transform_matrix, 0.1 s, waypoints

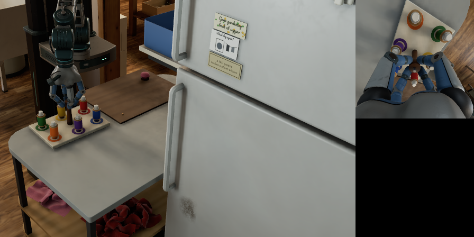R 537 -345 115, 0 0 -100, -94 33 0, 23, tips 0 -20 156, 20 0 157, 0 21 158, -22 0 157. Camera 1808 -1103 988, -57 62 -54, 70 71 7
matrix: -0.335 -0.942 -0.002 0.537 -0.942 0.335 0.003 -0.345 -0.002 0.003 -1.000 0.115; gripper: 0.023; thumb: 0.000 -0.020 0.156; index: 0.020 0.000 0.157; middle: 0.000 0.021 0.158; ring: -0.022 0.000 0.157

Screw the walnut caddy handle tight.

matrix: -0.344 -0.939 -0.003 0.536 -0.939 0.344 0.000 -0.343 0.001 0.003 -1.000 0.120; gripper: 0.027; thumb: 0.000 -0.023 0.156; index: 0.023 0.000 0.157; middle: 0.000 0.024 0.158; ring: -0.025 0.000 0.157
